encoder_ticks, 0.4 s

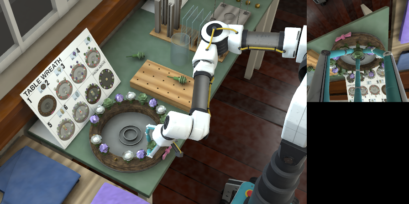R joints 85 -11 -105 101 62 -95 75, 460 224 892, 40 -13 -91, 72 66 22, 33, tips 0 -23 198, 19 14 199, -19 11 199. Torso joints 377. Base. Camera -1 936 2229, 33 -52 -78, -85 -53 -1
3011,1924,856,3198,2756,966,2898,33,0,-23,198,19,14,199,-19,11,199,377,0,0,2048

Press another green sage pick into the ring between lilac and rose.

3007,1923,852,3194,2751,970,2898,18,0,0,191,-10,-5,186,12,-7,186,377,0,0,2048
